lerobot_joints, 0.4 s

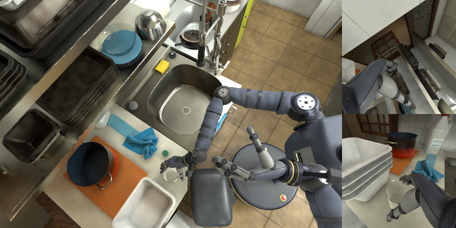R joints 79 31 -95 88 -147 55 -59, 688 -80 917, 31 48 -82, 86 -52 2, 96, tips 15 -12 123, 21 107 124, 4 107 125, -12 107 122, -27 105 102. L joints 140 26 -90 114 -139 66 7, 467 -72 1499, 48 -86 17, -87 -50 -4, 96, tips 15 12 123, 21 -106 124, 4 -106 125, -13 -107 122, -28 -104 102. Torso joints 686. Camera 596 14 2018, 3 -37 -93, -98 18 -10
{"right_j1.pos": 79.1, "right_j2.pos": 30.9, "right_j3.pos": -95.2, "right_j4.pos": 88.1, "right_j5.pos": -147.3, "right_j6.pos": 55.3, "right_j7.pos": -58.7, "right_grip.pos": 100, "right_thumb_x.pos": 15.0, "right_thumb_y.pos": -12.1, "right_thumb_z.pos": 123.0, "right_index_x.pos": 21.0, "right_index_y.pos": 106.6, "right_index_z.pos": 123.9, "right_middle_x.pos": 4.0, "right_middle_y.pos": 106.6, "right_middle_z.pos": 125.2, "right_ring_x.pos": -12.4, "right_ring_y.pos": 106.8, "right_ring_z.pos": 121.6, "right_little_x.pos": -27.2, "right_little_y.pos": 105.2, "right_little_z.pos": 101.6, "left_j1.pos": 140.5, "left_j2.pos": 25.8, "left_j3.pos": -90.1, "left_j4.pos": 113.7, "left_j5.pos": -139.0, "left_j6.pos": 65.8, "left_j7.pos": 6.7, "left_grip.pos": 100, "left_thumb_x.pos": 15.0, "left_thumb_y.pos": 12.0, "left_thumb_z.pos": 123.1, "left_index_x.pos": 21.1, "left_index_y.pos": -105.6, "left_index_z.pos": 124.2, "left_middle_x.pos": 4.0, "left_middle_y.pos": -106.2, "left_middle_z.pos": 125.3, "left_ring_x.pos": -12.6, "left_ring_y.pos": -106.9, "left_ring_z.pos": 121.5, "left_little_x.pos": -28.2, "left_little_y.pos": -104.4, "left_little_z.pos": 102.2, "t1.pos": 686.4}

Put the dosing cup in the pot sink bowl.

{"right_j1.pos": 80.1, "right_j2.pos": 32.4, "right_j3.pos": -95.7, "right_j4.pos": 85.5, "right_j5.pos": -141.5, "right_j6.pos": 47.0, "right_j7.pos": -67.0, "right_grip.pos": 100, "right_thumb_x.pos": 14.9, "right_thumb_y.pos": -12.0, "right_thumb_z.pos": 123.1, "right_index_x.pos": 20.8, "right_index_y.pos": 105.3, "right_index_z.pos": 124.5, "right_middle_x.pos": 3.9, "right_middle_y.pos": 106.3, "right_middle_z.pos": 125.3, "right_ring_x.pos": -12.6, "right_ring_y.pos": 106.7, "right_ring_z.pos": 121.6, "right_little_x.pos": -30.4, "right_little_y.pos": 101.7, "right_little_z.pos": 103.8, "left_j1.pos": 140.5, "left_j2.pos": 25.7, "left_j3.pos": -90.0, "left_j4.pos": 113.6, "left_j5.pos": -139.0, "left_j6.pos": 65.7, "left_j7.pos": 6.7, "left_grip.pos": 100, "left_thumb_x.pos": 15.0, "left_thumb_y.pos": 12.0, "left_thumb_z.pos": 123.1, "left_index_x.pos": 21.1, "left_index_y.pos": -105.6, "left_index_z.pos": 124.2, "left_middle_x.pos": 4.0, "left_middle_y.pos": -106.2, "left_middle_z.pos": 125.3, "left_ring_x.pos": -12.6, "left_ring_y.pos": -106.9, "left_ring_z.pos": 121.5, "left_little_x.pos": -28.2, "left_little_y.pos": -104.4, "left_little_z.pos": 102.2, "t1.pos": 686.3}
